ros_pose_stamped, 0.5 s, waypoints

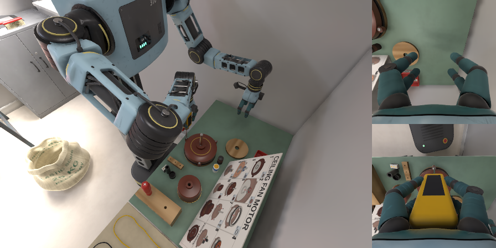R 257 -24 980, 0 0 -100, 18 98 0, 35, tips 19 -26 130, 19 26 131, -19 25 131, -19 -25 131. L 485 189 952, 0 0 -100, 18 98 0, 60, tips 18 38 131, 19 -39 131, -19 -38 131, -19 38 131. Base. Camera 475 -452 1583, -28 54 -79, 90 43 -2
right_pose: {position: {x: 0.2570, y: -0.0241, z: 0.9799}, orientation: {x: 0.090, y: 0.996, z: -0.001, w: 0.002}}
right_gripper: {position: 0.0350}
right_thumb: {thumb_x: 0.0190, thumb_y: -0.0257, thumb_z: 0.1299}
right_index: {index_x: 0.0186, index_y: 0.0255, index_z: 0.1305}
right_middle: {middle_x: -0.0186, middle_y: 0.0251, middle_z: 0.1307}
right_ring: {ring_x: -0.0186, ring_y: -0.0246, ring_z: 0.1305}
left_pose: {position: {x: 0.4849, y: 0.1889, z: 0.9519}, orientation: {x: 0.090, y: 0.996, z: 0.001, w: 0.001}}
left_gripper: {position: 0.0604}
left_thumb: {thumb_x: 0.0185, thumb_y: 0.0381, thumb_z: 0.1314}
left_index: {index_x: 0.0186, index_y: -0.0385, index_z: 0.1311}
left_middle: {middle_x: -0.0186, middle_y: -0.0380, middle_z: 0.1310}
left_ring: {ring_x: -0.0186, ring_y: 0.0376, ring_z: 0.1311}
base: {forward: 0.0000, left: 0.0000, turn_left: 0.000}

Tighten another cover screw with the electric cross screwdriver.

right_pose: {position: {x: 0.2572, y: -0.0249, z: 0.9756}, orientation: {x: 0.090, y: 0.996, z: -0.001, w: 0.002}}
right_gripper: {position: 0.0204}
right_thumb: {thumb_x: 0.0187, thumb_y: 0.0007, thumb_z: 0.1199}
right_index: {index_x: 0.0186, index_y: -0.0151, index_z: 0.1086}
right_middle: {middle_x: -0.0186, middle_y: -0.0155, middle_z: 0.1088}
right_ring: {ring_x: -0.0186, ring_y: 0.0149, ring_z: 0.1096}
left_pose: {position: {x: 0.4849, y: 0.1889, z: 0.9518}, orientation: {x: 0.090, y: 0.996, z: 0.001, w: 0.001}}
left_gripper: {position: 0.0600}
left_thumb: {thumb_x: 0.0185, thumb_y: 0.0379, thumb_z: 0.1314}
left_index: {index_x: 0.0186, index_y: -0.0382, index_z: 0.1311}
left_middle: {middle_x: -0.0186, middle_y: -0.0372, middle_z: 0.1310}
left_ring: {ring_x: -0.0186, ring_y: 0.0371, ring_z: 0.1306}
base: {forward: 0.0001, left: 0.0000, turn_left: 0.000}
